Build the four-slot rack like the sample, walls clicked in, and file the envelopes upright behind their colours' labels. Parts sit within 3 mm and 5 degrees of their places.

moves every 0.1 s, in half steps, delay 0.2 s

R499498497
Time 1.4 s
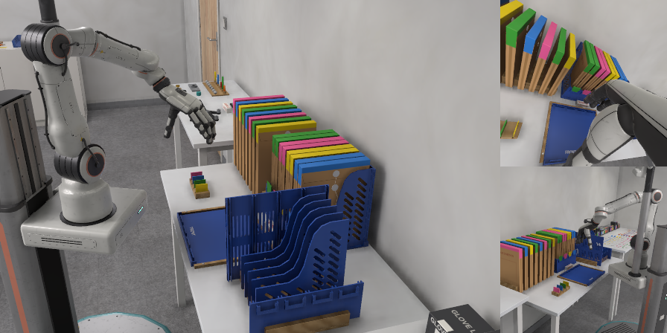C525 R447661658500600500599500483136t521485675i530648677m506649678r482650673l460647646e369564570

hold
Ri501500500m501500500r500485502l500497502
R501500498i503500500m502500500r501441491l502469509
Ri503500500m503500500r502417458l509424494
Rr503432425l510415454
Rr502471436l506448436
Rr501495468l501487452
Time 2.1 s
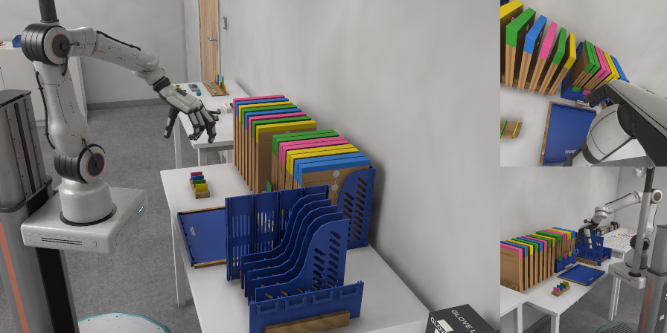C525 R447661658500600500599500483136t521485675i533648677m508649678r484571644l467585649e369564570

Rl500502483
Rr501500497l501500495
Rl501500497 B500497502
Rl501500497 B501491506
B501482511
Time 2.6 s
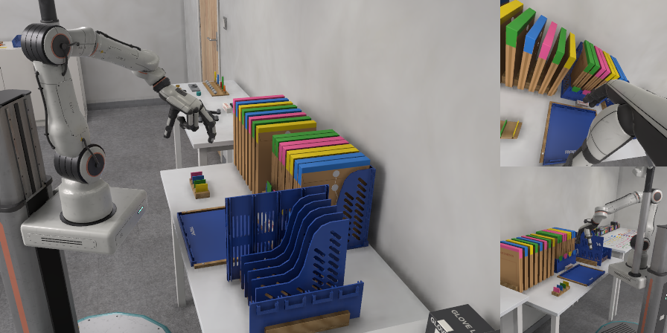C525 R447661658500600500599500483136t521484675i533648677m509649678r486557595l470554588e369564570

Rl500501498 B502472516
B503463522
B504456527
B505449531
B505443534
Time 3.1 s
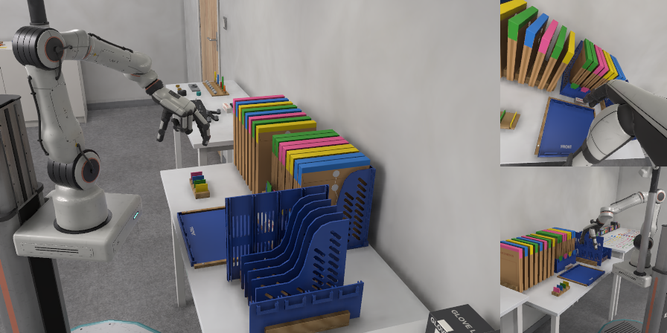C525 R441661649500600500599500489136t521484675i533648677m509649678r486557594l470555585e368564559

B506439537
B506435540
B507433541
B507432541
B507431542
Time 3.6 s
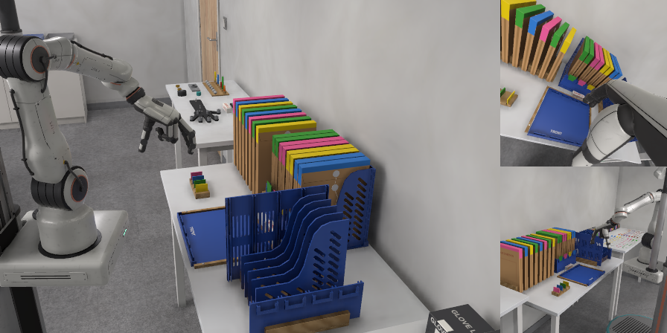C525 R430661626500600500600500503136t521484675i533648677m509649678r486557594l470555585e370564528

B506434540
B506438538
B506441536
B505447533
B504452530
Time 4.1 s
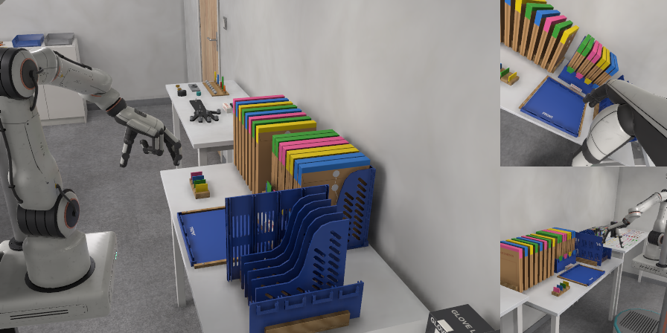C525 R421660600501600500598499519136t521484675i533648677m509649678r486557594l470555585e378564494

B503459525
B503467520
B502476515
B501485509
B500494504
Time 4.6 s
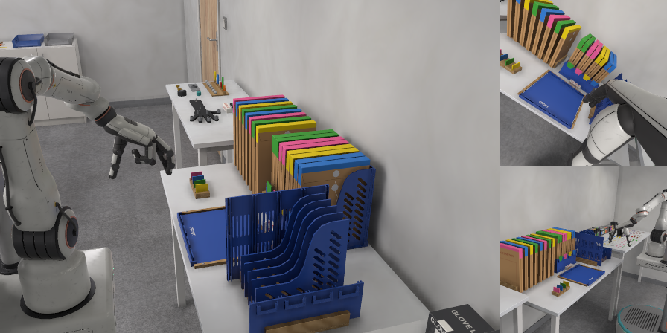C525 R418660583500600500596499528136t521484675i533648677m509649678r486557594l470555585e386564471

hold
hold
hold
hold
R514496497500496500500i501499501
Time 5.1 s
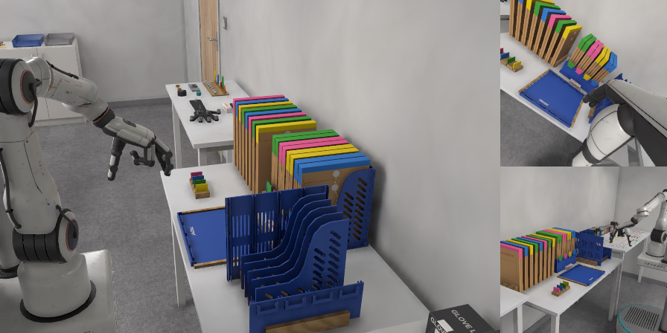C525 R417661582500600500596500529136t521484675i533648677m509649678r486557594l470555585e387564468

R527492497499490502500t500503501i501496501m500497500
R536490496497486503500t500505501i500495501
R541488494497484501500t500519504i499490502m500491501r499501497l501501497
R543490495499484502500t500503501i500502499m500496500r499500500l501500500
R543490495499484502500t500501500m500496500r500500501
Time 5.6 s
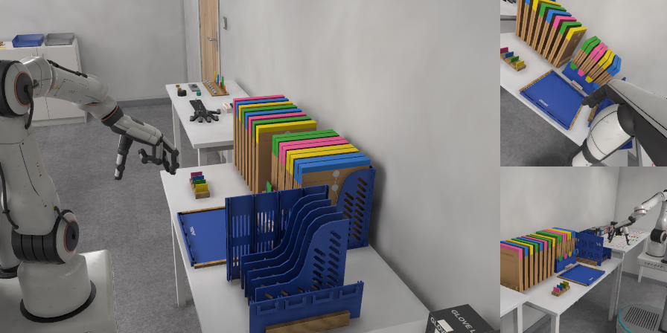C525 R423659581499600498593502537132t521489676i533638680m509646678r486557594l470555585e386564467

R543488495498484499500t500497498m500497499
R541488494498486499500i501505497m500496500
R540490496500486500500t500502499i501501497m500496500
R542490497500484500500t500512502i500502499m500493500r500500498l500500498
R541490494498484499500t501533502i499491502m500483500r500500496l500500496
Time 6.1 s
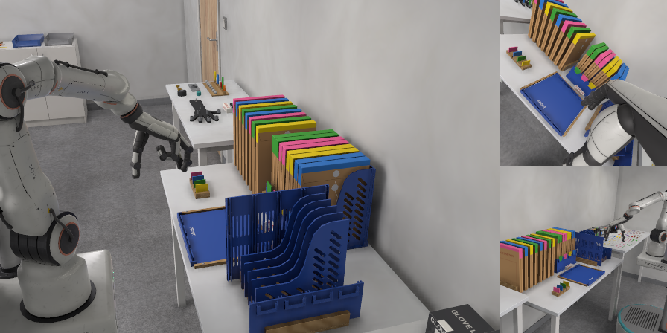C525 R435657580497600495586505551122t522494677i533638680m509638678r486557594l470555585e383564465

R541492494498486499500t500503500i500497500m500497500r500500501l500500501
R541492494500486500500t499493498i500494498m500501500l500500502
R539492493500486500500t500498499i500501499m500496499r500501500l500501500
R539492493500484500500t500497499i500504499m500498500r500500501l501500500
R538494495500484500500t500502499i501498499m500497500r500500501
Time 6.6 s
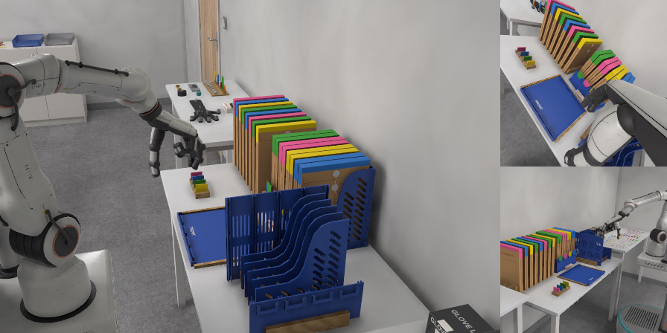C525 R446655579497600493577506563105t521504677i533631678m509630678r486557594l470555585e381564467

R539494493499486497500i501494499
R539494493499486497500t500506500i500498500m500496500r500500499
R539494493500486500500t501526499i499490501m500485498r500500496l500501497
R541494494500486500500t500504500i500494500m500496500r499500500l500501500
R539494493501484498500i500496500m500500501l500500501
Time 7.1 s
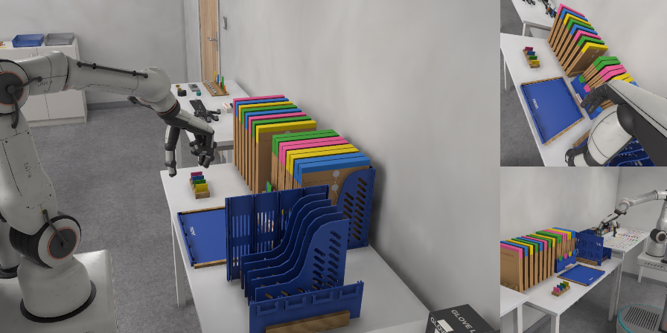C525 R457653578498600491567507574095t522511677i534630678m509624678r486557593l470555584e381563472

R537496493501484498500t499492500i500496500m500501501r500500502
R537496493500486500500t500505500i500497500m500497500
R539496493498486499500t501518499i500493500m500492499r500501497l500500497
R540496492499484497500t500501500i500499500m500498500r500500501l501500500
R538498491501484498500t500499500i500495500m500497500r500500501l500500501
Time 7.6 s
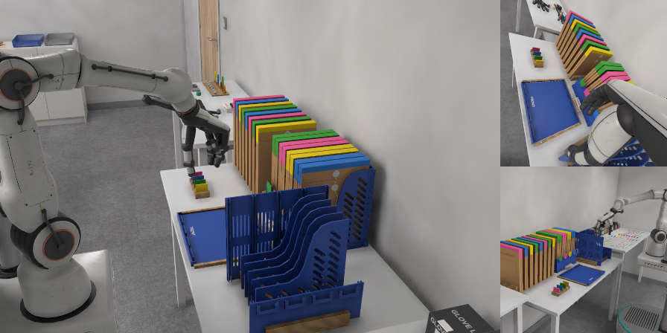C525 R468652576500600491555508583078t521518677i533620678m509617678r486557594l470555584e384563477

R538498491500486500500i500495500
R538498491500486500500t500502500m500495500
R538500491501484498500i500495500
R538500491503484499500t500510499i500495499m500496499r500500498l501500499
R538498491503484499500t500501500i500498500m500499500r499500500l501500500
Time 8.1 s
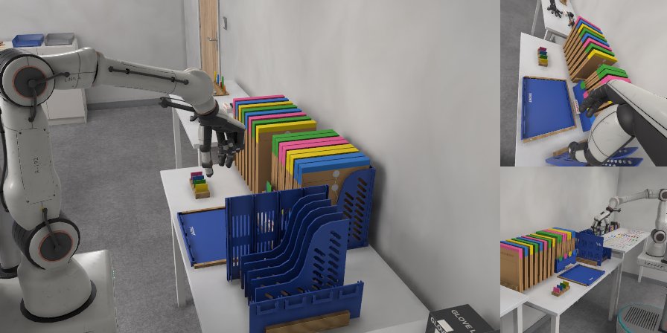C525 R478652574502599490542508590068t522522676i533613678m509611678r486557594l469555585e390563483

R538500489501484498500t500503500i500495500m500496500r500500501
R538500489501484498500t500502501r500500501
R538500489502484501500i500495500m500496500
R537502488502484501500t500504500i500495500m500496500
R537502488501484498500t500504500i500495500m500496501
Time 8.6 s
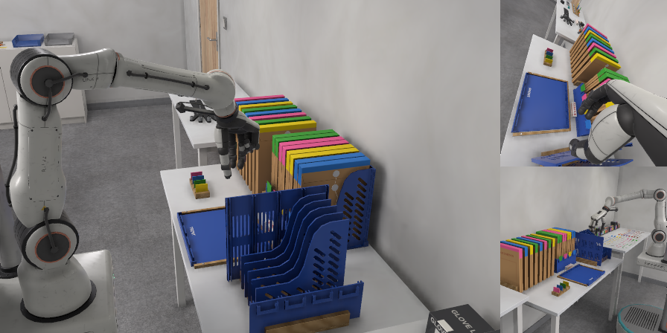C525 R488653573504600491529507596057t522527676i533606678m509606677r486557594l470555585e398564487

R537502488503484499500t500504500i500495500m500496501
R537502488503484499500t500504500i500495500m500495500
R537504486503484499500t499504500m500495500
R535504488503484499500t500507499i500497500m500496499r500500499l500500499
R535504488503484499500t502524494i499489497m500489496r500500496l500501497
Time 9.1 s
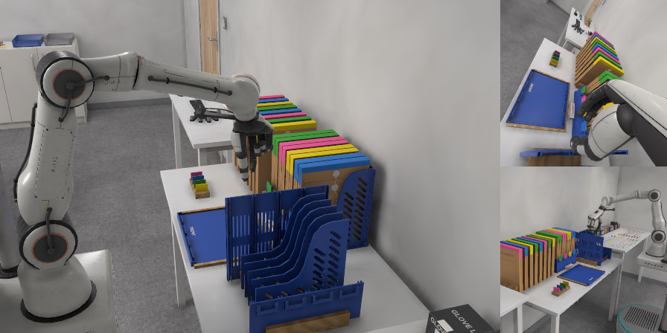C525 R500654570506600494511505599043t522534677i533597678m509599678r486557594l470555585e407566491

R535506488503484499500t500503500i500496500m500496500r500499500l501500500
R542508486503480499500t499498502i501498501m500498502r500500501l500500501
R548512482503476497500t499501500i500499500m500499500r500500501l500500501
R550518481505472498500t500498500i500500501m500499500r500500501l500500501
R548522482505472498500t500498500i500501500r500500501
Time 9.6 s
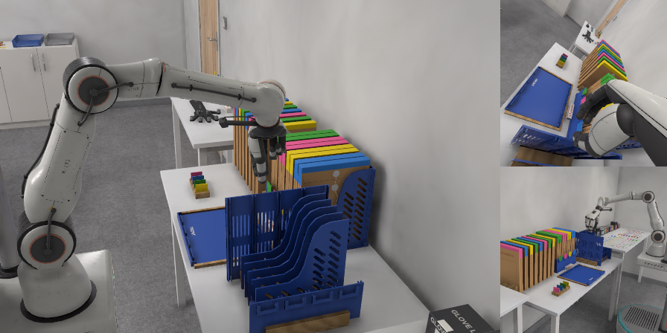C525 R511656567508600498493503600028t521542676i534591678m509592678r486557593l470556584e419570494

R537520486504478500500
R523514491503486499500
R508504495501492498500
hold
hold
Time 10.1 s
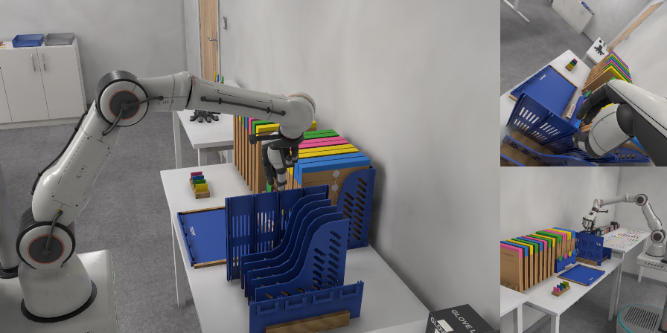C525 R521661564509600503473499596028t521542676i534591678m509591678r486557594l470555585e433577497

hold
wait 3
R497496497
hold
hold
hold
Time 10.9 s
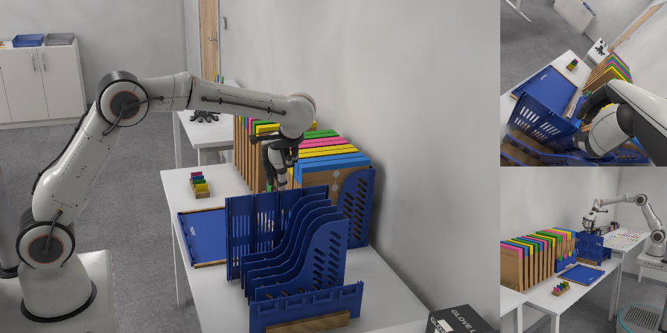C525 R521661564509600503472500596028t521542676i534591678m509591678r486557594l470555585e434578497

R498508499500502500500
R498520499498502499500
R500530500
R503534499
R503536499
R503536499
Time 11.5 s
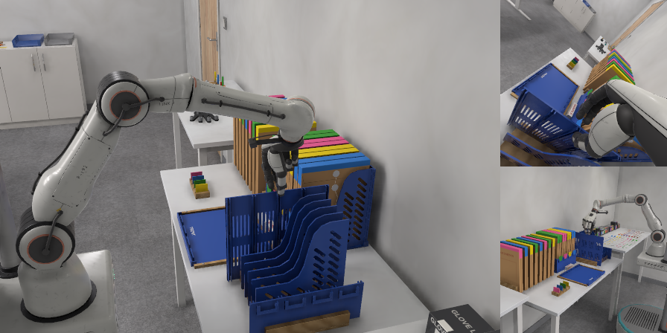C525 R521665564509600502473501596028t521542676i534591678m509591678r486557594l470555585e434578497

R501532498
R501528498
R499516497
R499504497
hold
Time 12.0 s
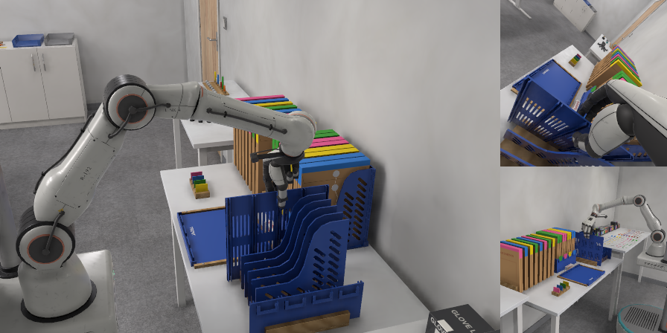C525 R522675564509600502473500596028t521542676i534591678m509591678r486557594l470555585e437580498

Rt500501500i500498500m500498500
Rt500503500i500496500m500496500
Rm500496500
Rt500503500i500496500m500495500
Rt500503500i500496500m500496500
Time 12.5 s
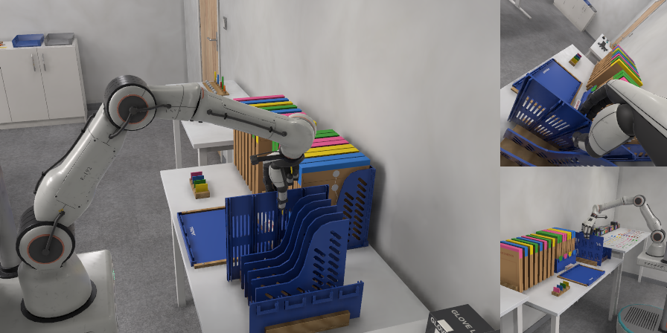C525 R522675564509600502473500596025t521543676i534589678m509589678r486557594l470555585e437580498

Ri500496500m500495500
Rt500503500i500496500m500495500
Ri500496500m500495500
Rt500503500i500496500m500495500
Rt500500501i500496500m501500500
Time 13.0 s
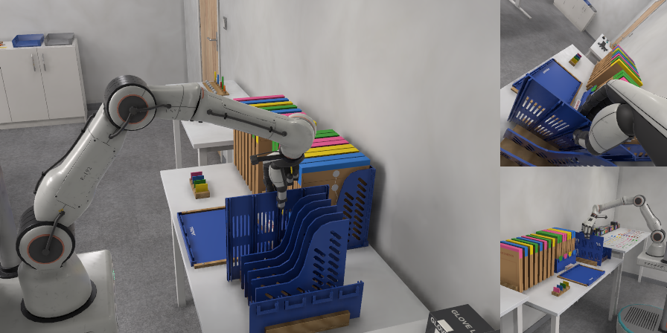C525 R522675564509600502473500596013t522547676i534583678m509581678r486557594l470555585e437580498

Rt500498500i500495500
Ri500495500
Rt500506498i499499499m499497499r500500499l500500499
Rt501516496i499497498m499493497r500501496l501501497
Rt502523494i498494497m499490496r500500496l501501496
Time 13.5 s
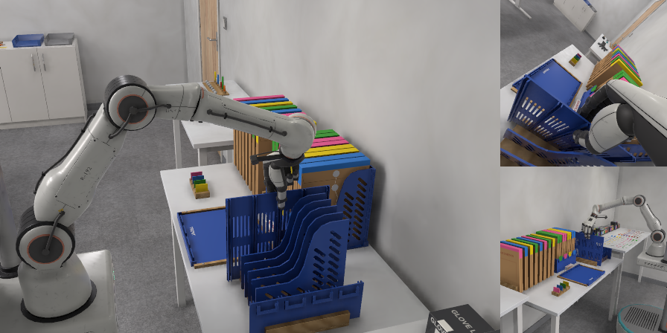C525 R522675564509600502473500596011t522546677i534577678m509580678r486557594l470555585e437580498

Rt502521494i498491497m499490496r500500496l501501496
Ri498490496r500500496l501501496
Rm499489495r500500496
Rr500501496l500501497
Rm500490495r500501496l500501497
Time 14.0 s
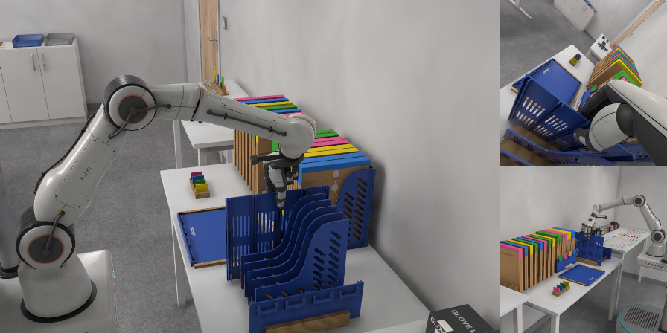C525 R522675564509600502473500596006t522551676i533578678m508578678r486557588l470557580e437580498

hold
R499496497r499501496l500501497
R499488497
R499476497r499501497l500501497
R498460499500502500500
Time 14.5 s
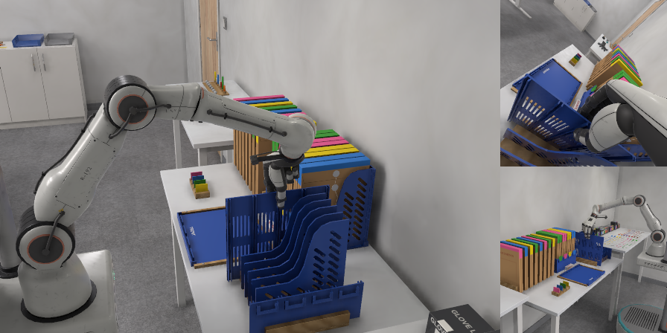C525 R522675564509600502473500596006t522551676i534578678m509578678r486558583l470559575e437580498

R497448503500504500500r500502499
R494440511498510499500
R491440518498516499500
R487450529499524497500
R485462539497530497500
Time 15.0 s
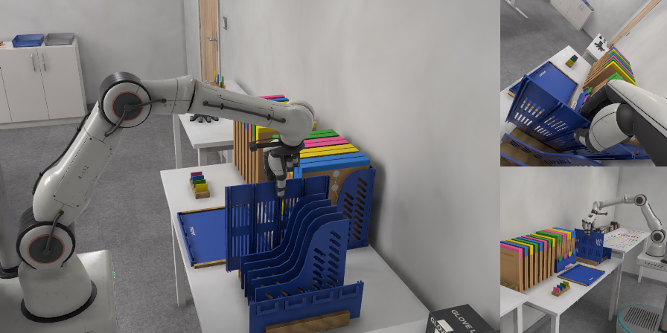C525 R522665565509600501477501597006t522551676i534578678m509578678r486560580l469560572e434578497

R482474547497534497500
R480484552497536497500
R478488558498538495500
R476488557498536493500
R477484555498534493500
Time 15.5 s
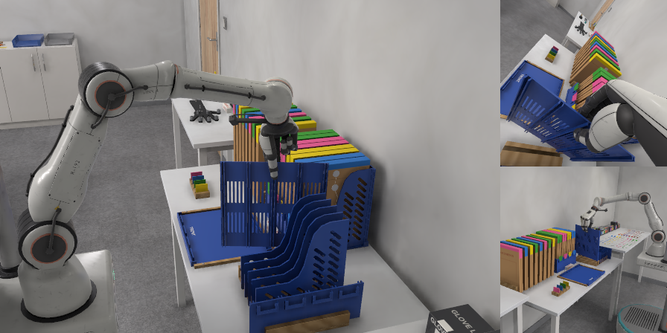C525 R519656576510599495506504600006t522551676i534578678m509578678r486560580l469560572e424573499

R477478555498534495500
R477478555498534495500
R476482557498536493500
R475488559498536493500
R477494560498534495500
